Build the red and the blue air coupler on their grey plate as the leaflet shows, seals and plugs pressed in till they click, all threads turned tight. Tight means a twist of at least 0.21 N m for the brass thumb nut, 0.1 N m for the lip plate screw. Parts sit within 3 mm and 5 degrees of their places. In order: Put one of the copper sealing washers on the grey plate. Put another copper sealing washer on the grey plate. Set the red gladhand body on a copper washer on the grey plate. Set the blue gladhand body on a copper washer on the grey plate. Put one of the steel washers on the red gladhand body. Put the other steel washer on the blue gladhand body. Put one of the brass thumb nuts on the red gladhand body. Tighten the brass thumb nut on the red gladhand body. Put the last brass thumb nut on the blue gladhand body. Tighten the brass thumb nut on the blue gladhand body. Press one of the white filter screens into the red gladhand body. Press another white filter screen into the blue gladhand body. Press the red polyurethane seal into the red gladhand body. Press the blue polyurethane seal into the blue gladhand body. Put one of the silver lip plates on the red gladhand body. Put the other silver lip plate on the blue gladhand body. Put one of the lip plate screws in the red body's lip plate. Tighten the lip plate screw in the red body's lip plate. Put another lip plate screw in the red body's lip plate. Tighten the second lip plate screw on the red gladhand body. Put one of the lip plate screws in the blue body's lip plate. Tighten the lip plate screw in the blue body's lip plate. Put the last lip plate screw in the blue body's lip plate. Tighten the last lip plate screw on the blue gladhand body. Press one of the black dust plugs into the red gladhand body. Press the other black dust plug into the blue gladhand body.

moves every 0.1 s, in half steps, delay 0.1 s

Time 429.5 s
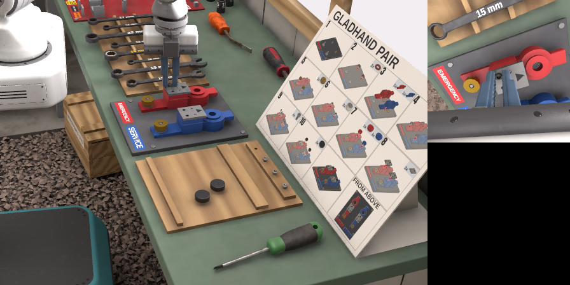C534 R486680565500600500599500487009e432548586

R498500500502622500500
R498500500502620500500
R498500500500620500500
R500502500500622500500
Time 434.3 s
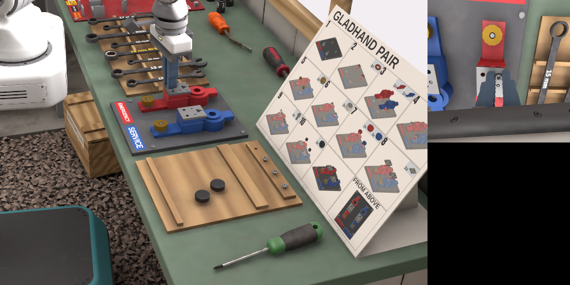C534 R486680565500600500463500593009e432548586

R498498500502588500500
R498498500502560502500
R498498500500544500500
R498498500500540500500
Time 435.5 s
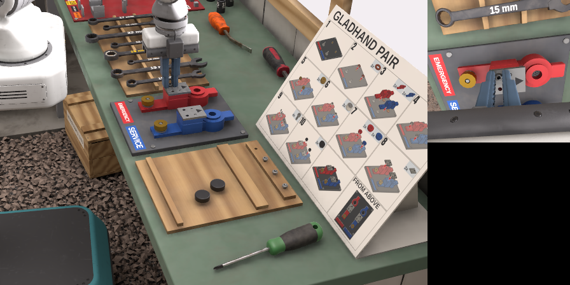C534 R486680565500600500600500509009e432548586

R498498500502620500500
R498498500500620500500
R498498500500620500500
R498498500502622500500
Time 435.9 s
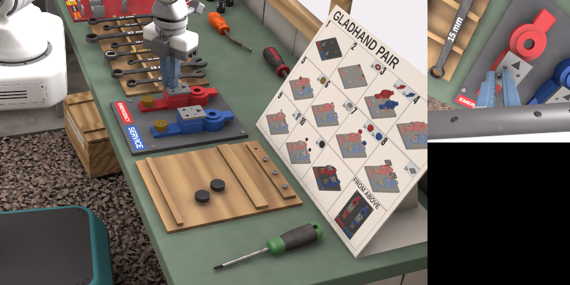C534 R486680565500600500578500437009e432548586

R498498500502622500500
R498498500500604500510
R498498500500524500505
R500498500500436500500
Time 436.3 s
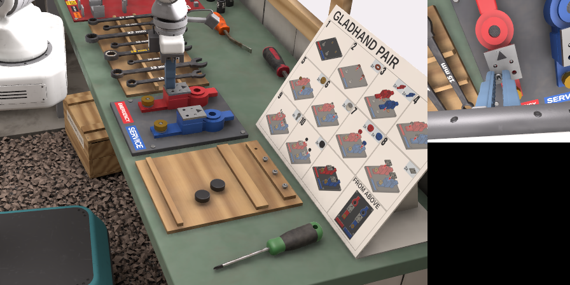C534 R486680565500600500502500400014e432548586

R500500500500388500500
R500500500498378500500
R500500500498380500500
R500500500500380500500
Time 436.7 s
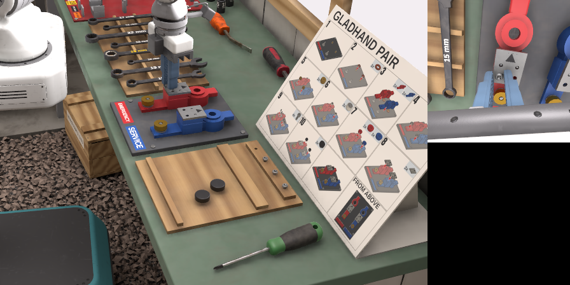C534 R486680565500600500571500430014e432548586

R500500500500380500500
R500500498500378500500
R500498500498378500500
R500500500498380500500
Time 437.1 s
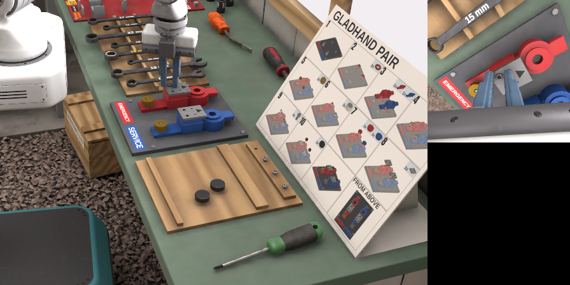C534 R486680565500600501600500510014e432548586

R500500500500380500500
R500500500500380500500
R500500500500378500500
R500500500500378500500
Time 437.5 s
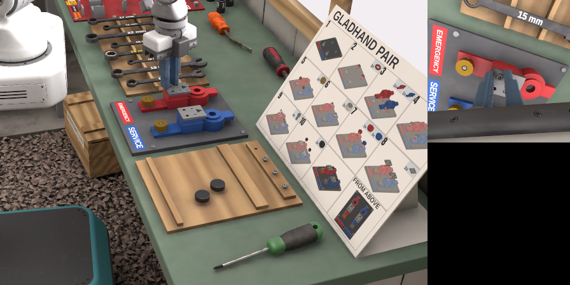C534 R486680565500600500557500582014e432548586

R500498500498380500500
R500498500498380500500
R500500500500378500500
R500500500500378500500
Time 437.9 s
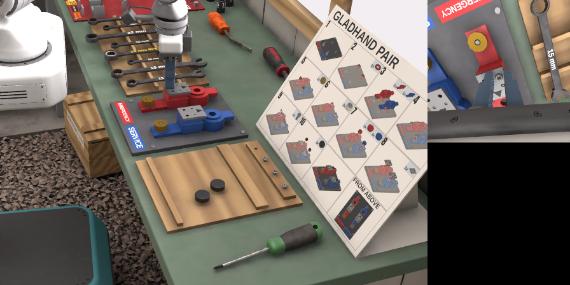C534 R486680565500600500473500596014e432549586

R500500500500380500500
R500500500500380498500
R500500500500380498500
R500500498498378500500
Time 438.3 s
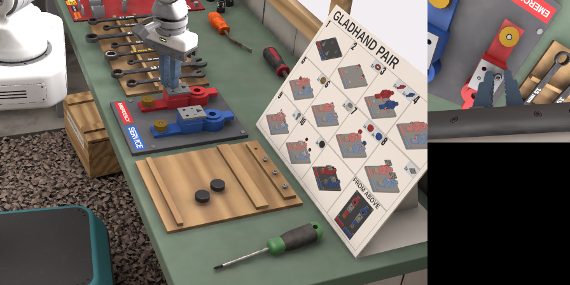C534 R486680565500600501409500541014e432548586

R500498500498378500500
R500500500500380500500
R500500500500380500500
R500500500500396500486
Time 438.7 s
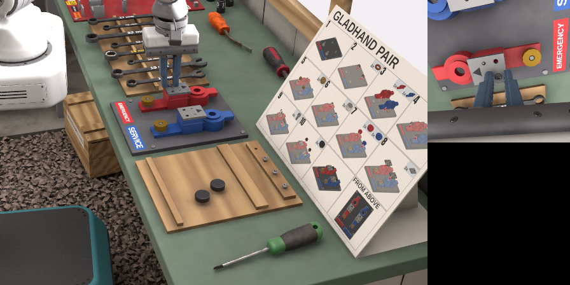C534 R486680565500600501410500456014e432549586

R500498500500476500500
R500500500500564500500
R500500498500610500500
R500500498500622500500
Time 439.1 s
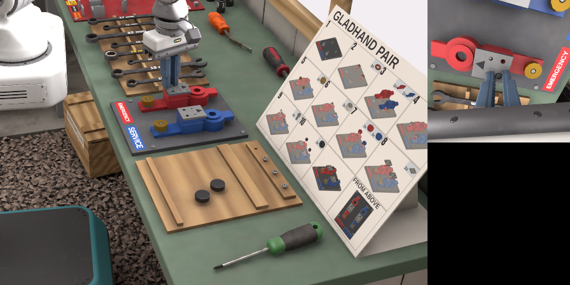C534 R486680565500600501410500456009e432549586

R500500498500622500500
R498500498500616500500
R498500498500590500500
R498500498500560500500
